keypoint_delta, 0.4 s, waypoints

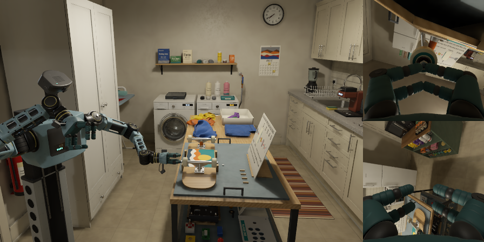R -344 346 935, 70 61 -37, -67 74 -6, 30, tips 19 -23 109, 19 23 109, -19 23 109, -19 -23 109. L 0 613 1425, 100 0 -9, 9 29 95, 3, tips 19 10 109, 19 -9 109, -19 -5 107, -19 5 107. Base. Camera 738, 0 26 96, 100 1 0

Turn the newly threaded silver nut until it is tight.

R500500500504497500498503500t500500500i500500500m500500501r500500500 L500504481498481493500520510t500492494i500511491m500507494r500493494 B500500500
